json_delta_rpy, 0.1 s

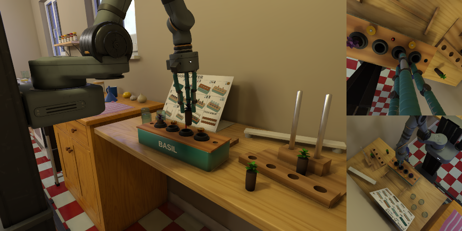R 432 -155 185, 7 -5 -100, 91 -40 8, 31. Base. Camera -111 -639 370, 66 69 -28, 72 -70 -2

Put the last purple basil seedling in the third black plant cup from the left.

{"arm": {"position": {"x": -1.0, "y": 1.4, "z": -4.8}, "grip": 0.23}}
